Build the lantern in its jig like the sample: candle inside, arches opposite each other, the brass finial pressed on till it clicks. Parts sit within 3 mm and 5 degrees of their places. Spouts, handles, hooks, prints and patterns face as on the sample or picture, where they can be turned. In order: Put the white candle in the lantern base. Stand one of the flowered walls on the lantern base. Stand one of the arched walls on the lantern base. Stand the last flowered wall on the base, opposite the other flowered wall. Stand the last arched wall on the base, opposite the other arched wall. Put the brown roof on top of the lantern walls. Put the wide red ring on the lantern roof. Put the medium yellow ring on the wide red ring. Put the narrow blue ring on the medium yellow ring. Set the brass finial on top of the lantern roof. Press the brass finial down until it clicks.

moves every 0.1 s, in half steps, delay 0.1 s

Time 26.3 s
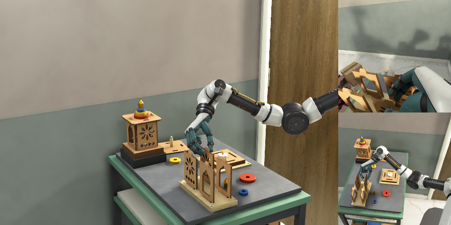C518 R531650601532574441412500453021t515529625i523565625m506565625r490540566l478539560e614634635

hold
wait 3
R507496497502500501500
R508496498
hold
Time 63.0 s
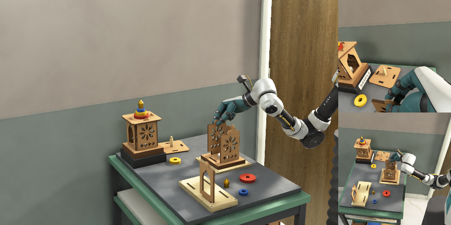C518 R547646660438573471460502591001t515538624i525552626m505554625r490538559l479539554e642665674

R501512498
R501516498
R501518498
R499518497
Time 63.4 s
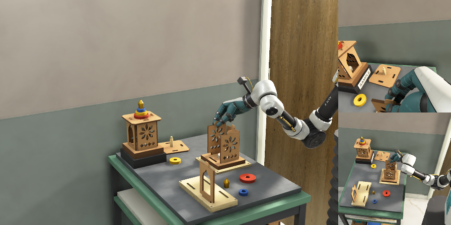C518 R547647660438573471459502591001t516538624i525552626m505554625r490538559l479539554e643665675

R499518497
R499518497
hold
R501504498
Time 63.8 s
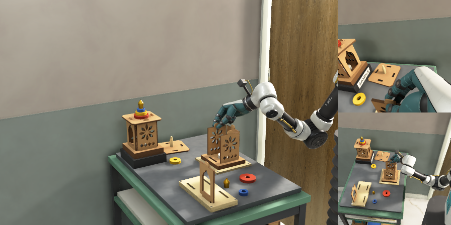C518 R547649660438573471459502591001t516538624i525552626m505554625r490538559l479539554e645665675

R502498497
hold
hold
Rt501517494i497492497m500493497l500499500
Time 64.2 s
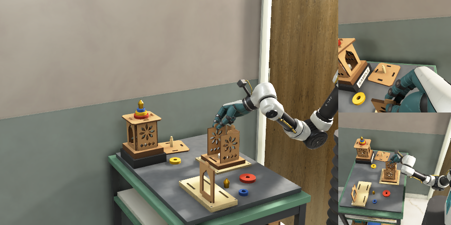C518 R547650660438573471460502591001t516538624i525552626m505554625r490538559l479539554e644665675

Rt500507498i499497499m500497499
Rt500499500i500501500m500501500l500501500
Rt500497500i500503500m500503500l500501500
Rt500495500i500506500m500505500
Rt500491500i500513500m500510500r500500502l501500502
R501496498t500494499i499509499m500507500r500501505l501499503
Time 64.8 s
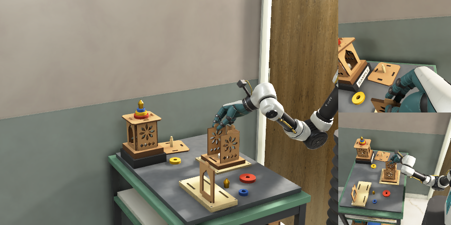C518 R547650660439573471460503591008t516534625i525556626m505557625r490538559l478539554e644666675

Rm501504500
Rt499500500l500500502
Rl500500502
Rr500501501
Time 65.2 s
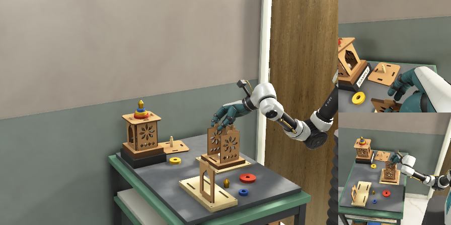C518 R547650660439573471459503591022t515528624i524565625m506564625r490539563l479539557e644666675

R501484498500498500500r500501501l500500502
R499470497500494500500r500501501
R492450490500488500500r500501501
R486438478501480498500r500501501
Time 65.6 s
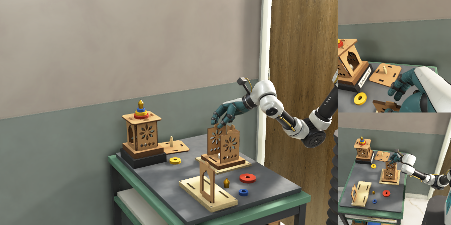C518 R547647660439573469457503590021t515528625i524565625m506564625r490540565l478539559e643665676

R479440459501470498500
R476450443500462500500r500500501
R474464432500458500500
R474472427502458501500
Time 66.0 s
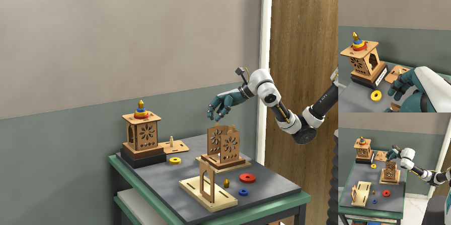C518 R543637652448574458440503580021t515529625i524565625m506564625r490540566l478539559e634660676

R477480424502460501500
R478486425499460502500
R479488423499460502500
R481490424500458500500
